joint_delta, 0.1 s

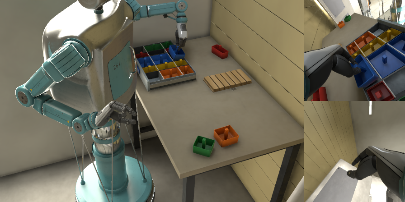R joints -48 -1 11 140 -5 35 15, 307 -268 291, 99 1 -11, 11 0 99, 11, tips 15 28 125, 15 65 126, 6 43 74. L joints -37 48 53 91 92 -94 -74, 190 554 106, -19 -2 -98, -66 74 11, 2, tips 16 -35 124, 16 -58 126, 6 -45 63. Torso joints 356. Base. Camera 755 -1087 1107, -32 71 -62, 92 39 -3

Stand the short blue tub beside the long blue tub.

R500500500500500500500501t500500500i500500500m500500499 L493449522510496523441498t501490497i502511496m500500500 B500500500
